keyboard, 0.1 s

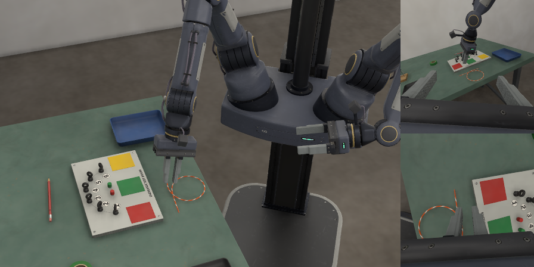R -61 1295 1342, -13 92 -37, -95 -22 -21, 16. L 290 1158 1353, -98 18 6, 10 25 96, 110. Camera 2233, 1 64 76, 100 -2 0

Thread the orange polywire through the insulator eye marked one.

R> d7 f5 L> d1
